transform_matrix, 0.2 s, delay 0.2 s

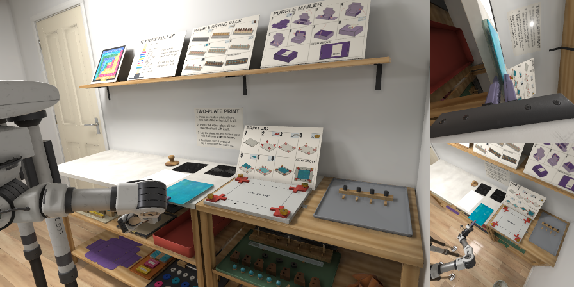R 197 596 808, -1 100 -1, 0 1 100, 9. Base. Camera 1044 -194 1326, -56 79 -23, 82 56 -7
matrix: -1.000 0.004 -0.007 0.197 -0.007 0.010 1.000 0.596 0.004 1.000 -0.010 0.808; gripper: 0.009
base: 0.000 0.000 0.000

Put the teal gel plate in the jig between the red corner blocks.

matrix: -1.000 0.008 -0.007 0.198 -0.007 -0.002 1.000 0.597 0.008 1.000 0.002 0.891; gripper: 0.000
